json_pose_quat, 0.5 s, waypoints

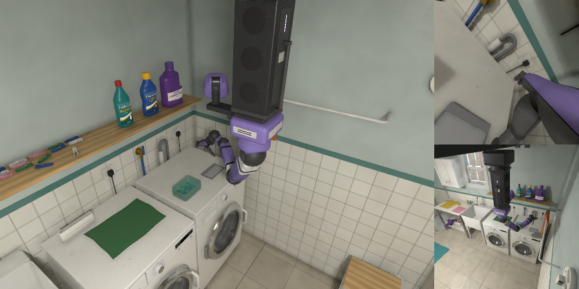R 542 -363 1011, 0 -28 -96, 99 -12 3, 93, tips 15 -37 105, 21 130 99, 4 132 103, -13 132 99, -32 124 76. Base. Camera -431 900 2027, 49 -71 -51, -82 -57 0
{"arm": {"position": [0.542, -0.363, 1.011], "rotation": [0.105, 0.743, 0.654, -0.095], "gripper": 0.093, "thumb": [0.015, -0.037, 0.105], "index": [0.021, 0.130, 0.099], "middle": [0.004, 0.132, 0.103], "ring": [-0.013, 0.132, 0.099], "little": [-0.032, 0.124, 0.076]}, "base": [0.000, 0.000, 0.000]}

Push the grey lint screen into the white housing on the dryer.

{"arm": {"position": [0.519, -0.374, 0.955], "rotation": [0.064, 0.716, 0.695, -0.002], "little": [-0.032, 0.124, 0.077]}}
